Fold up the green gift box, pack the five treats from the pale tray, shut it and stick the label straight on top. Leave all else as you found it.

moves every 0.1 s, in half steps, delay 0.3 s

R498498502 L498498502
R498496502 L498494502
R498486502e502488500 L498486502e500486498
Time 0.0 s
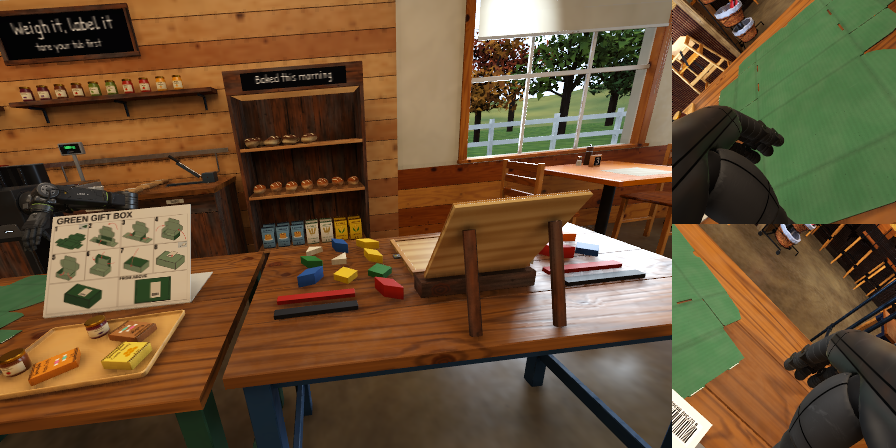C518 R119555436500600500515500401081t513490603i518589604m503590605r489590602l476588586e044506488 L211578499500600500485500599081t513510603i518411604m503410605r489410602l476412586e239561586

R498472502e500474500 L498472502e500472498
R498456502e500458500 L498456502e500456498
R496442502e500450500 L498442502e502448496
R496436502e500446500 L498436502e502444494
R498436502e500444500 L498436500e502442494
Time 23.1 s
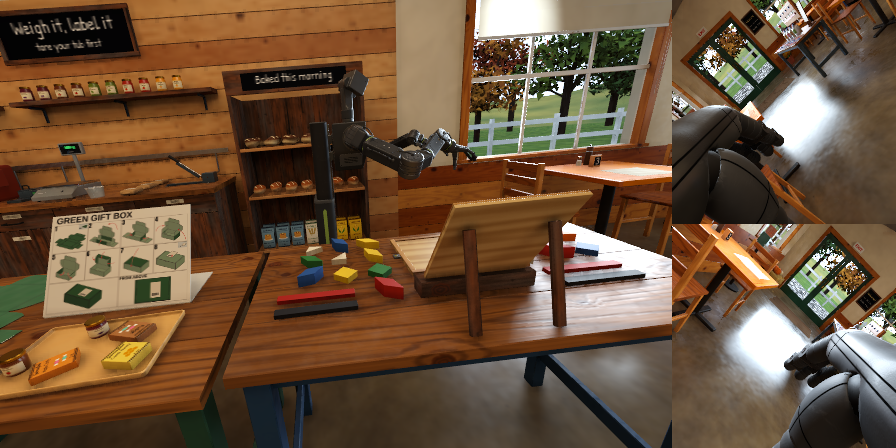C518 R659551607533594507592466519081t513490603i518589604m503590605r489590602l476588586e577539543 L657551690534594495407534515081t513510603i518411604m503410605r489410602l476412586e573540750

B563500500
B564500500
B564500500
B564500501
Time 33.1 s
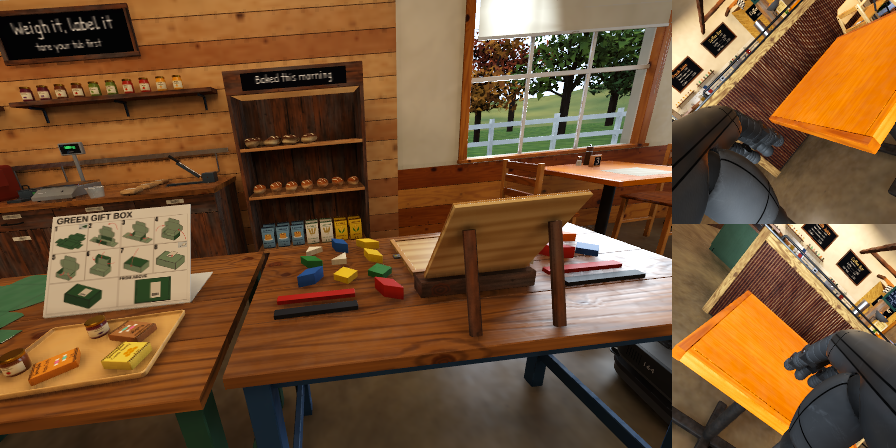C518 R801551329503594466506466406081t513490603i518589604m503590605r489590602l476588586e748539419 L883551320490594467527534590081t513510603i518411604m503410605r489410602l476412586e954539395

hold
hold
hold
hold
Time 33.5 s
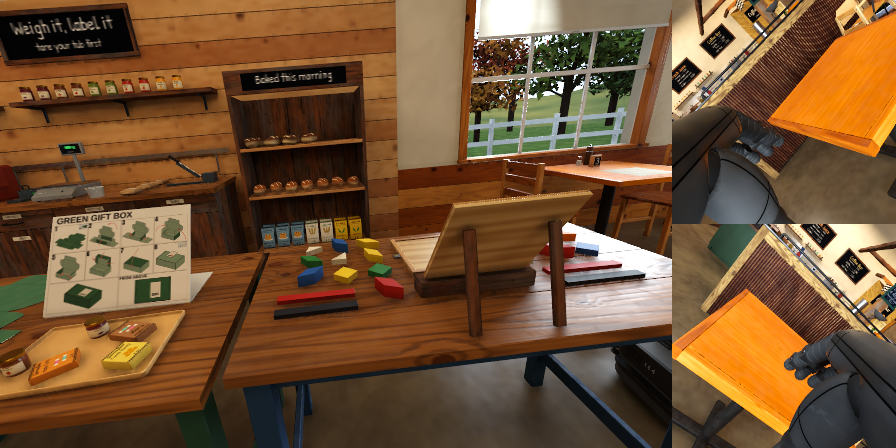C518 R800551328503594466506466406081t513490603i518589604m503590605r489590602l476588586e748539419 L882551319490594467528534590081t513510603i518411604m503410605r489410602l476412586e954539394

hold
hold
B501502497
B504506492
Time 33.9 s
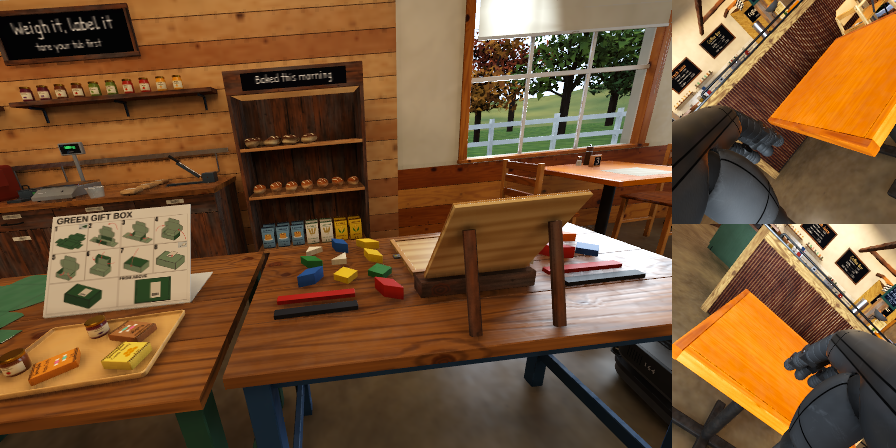C518 R800551328503594466506466406081t513490603i518589604m503590605r489590602l476588586e748539419 L882551318490594468528534590081t513510603i518411604m503410605r489410602l476412586e954540394

B508512484
B512518475
B515523467
B519528460
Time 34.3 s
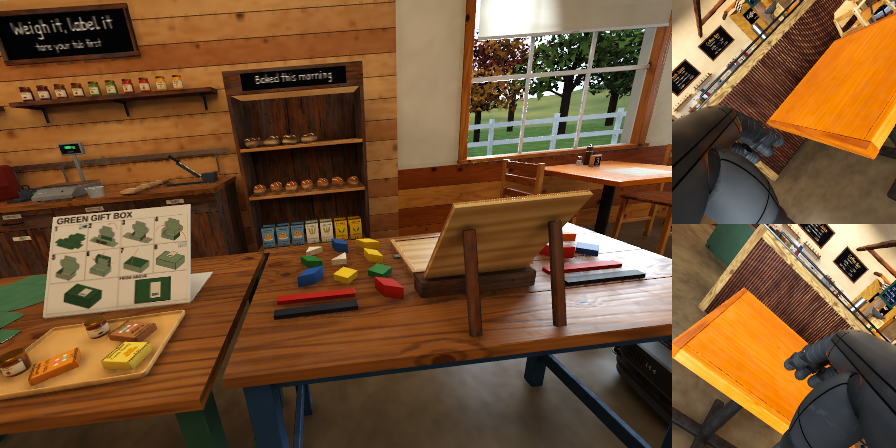C518 R799551328502594466504466406081t513490603i518589604m503590605r489590602l476588586e748539419 L881551317490594467529534589081t513510603i518411604m503410605r489410602l476412586e954540392

B522533453
B526538446
B529542440
B532546434
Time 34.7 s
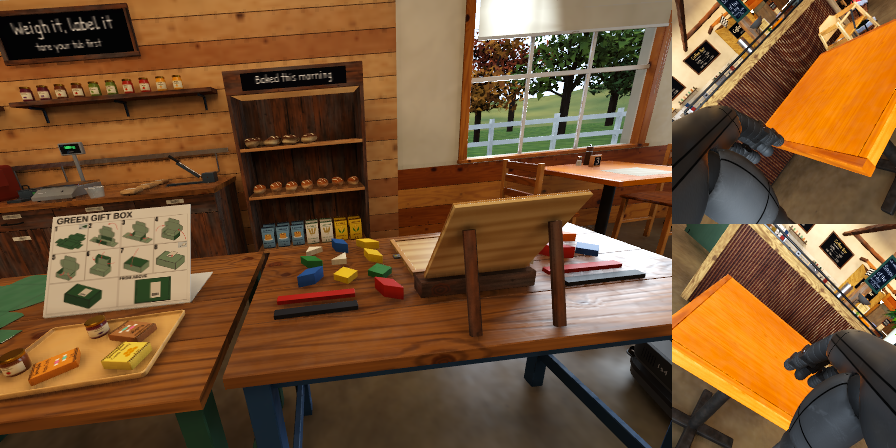C518 R794551327499594466495466406081t513490603i518589604m503590605r489590602l476588586e752539422 L874551307486594469538534586081t513510603i518411604m503410605r489410602l476412586e954540377

B535549429
B537552425
B539555422
B541557419
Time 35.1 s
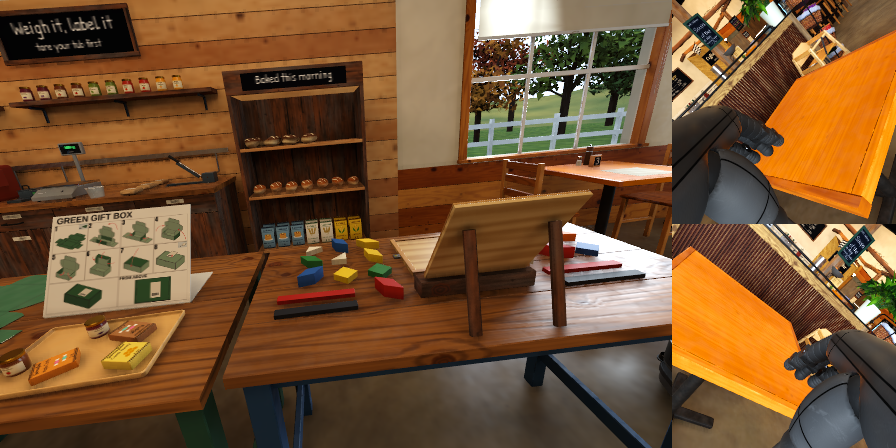C518 R784551326493594467478466409081t513490603i518589604m503590605r489590602l476588586e760539427 L860551292481594472553534578081t513510603i518411604m503410605r489410602l476412586e952540347

B542558416
B543558415
B543558414
B543558415
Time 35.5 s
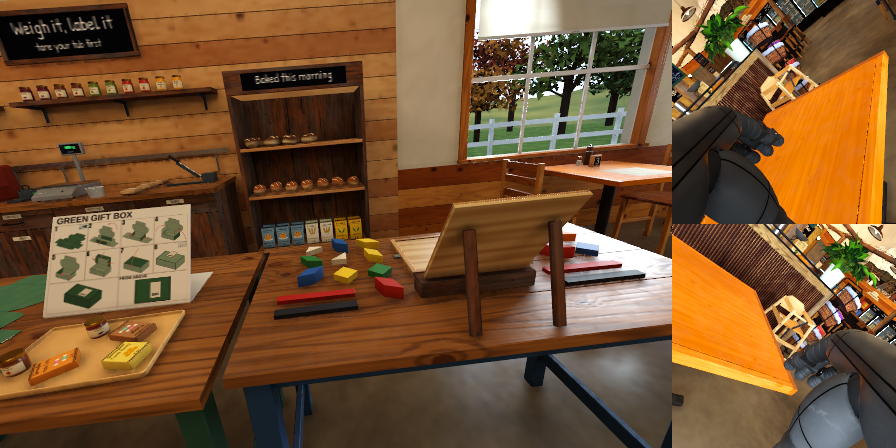C518 R773551326485594470457466416081t513490603i518589604m503590605r489590602l476588586e772539430 L838551276475594477570534563081t513510603i518411604m503410605r489410602l476412586e941540309

B542558416
B541557417
B540555419
B538553423
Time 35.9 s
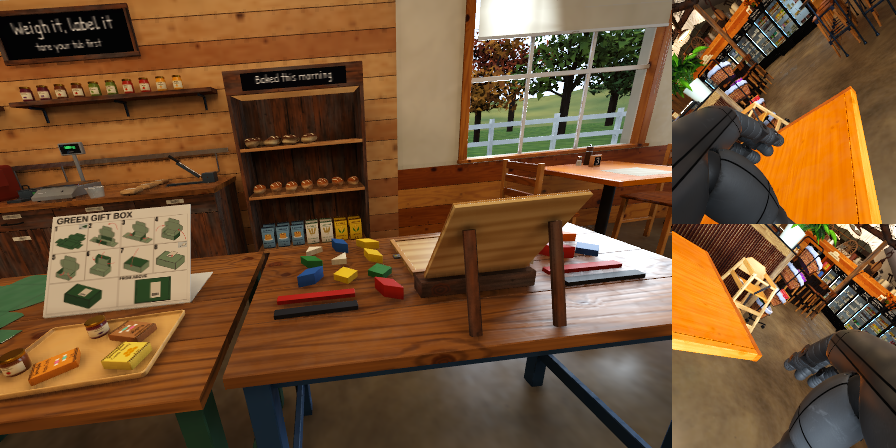C518 R760551331478594474437466430081t513490603i518589604m503590605r489590602l476588586e786539432 L811551266470594484583534544081t513510603i518411604m503410605r489410602l476412586e918540272

B536551428
B533548432
B531544437
B528540443
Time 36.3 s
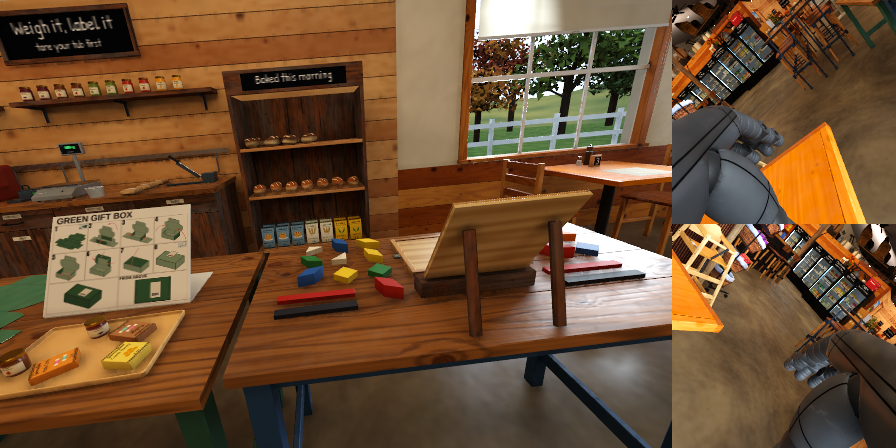C518 R750551337473594480423466446081t513490603i518589604m503590605r489590602l476588586e799539430 L784551262467594492591534523081t513510603i518411604m503410605r489410602l476412586e890539243

B524535450
B520530456
B517526464
B514521471
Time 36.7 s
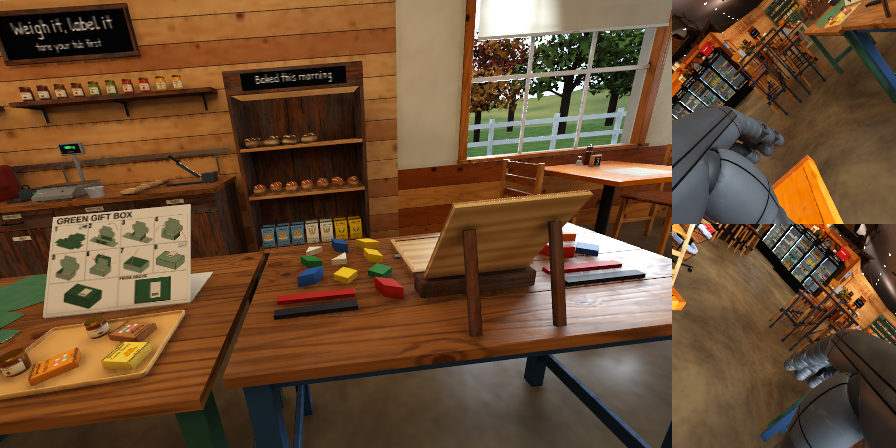C518 R743551343469594485414466461081t513490603i518589604m503590605r489590602l476588586e808539425 L764551263466594498594534506081t513510603i518411604m503410605r489410602l476412586e863539225

B510515479
B506509487
hold
hold
